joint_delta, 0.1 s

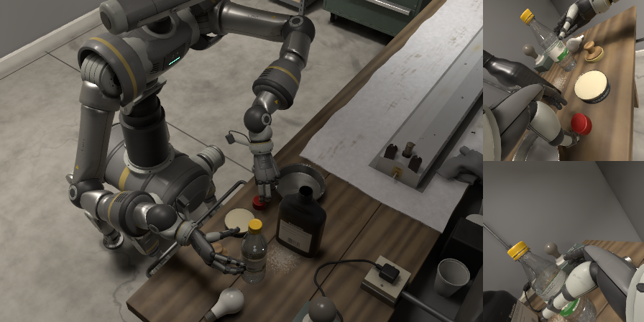R joints 32 37 3 105 41 -29 84, 720 -321 124, 69 71 -14, 71 -70 0, 81, tips 13 -10 103, 18 89 104, 3 90 105, -10 90 102, -23 86 87. L joints 121 14 -109 98 62 -49 61, 631 -109 63, 1 0 -100, -79 62 0, 50, tips 13 -8 104, 20 -71 105, 5 -71 105, -8 -34 56, -18 -32 50. Torso joints 177. Camera 1106 -824 1106, -41 54 -73, 79 61 1

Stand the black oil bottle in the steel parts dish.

R450511560559482470536500t500500500i500501500m500500500r500500500l499502498 L502500501502500499501501t500499500i500500500m500500500r500500500l500500500 T499
